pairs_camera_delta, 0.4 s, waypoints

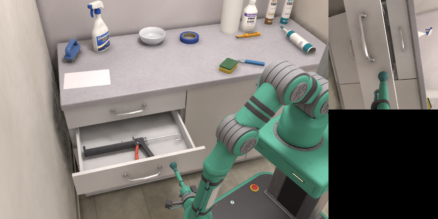R 40 247 1403, -27 -47 84, -4 -87 -49, 40. Camera 1713, 1 -76 -65

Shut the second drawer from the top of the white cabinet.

position x=+0 y=+4 z=+30 rotation rx=+8.8 ry=-1.9 rz=+1.4
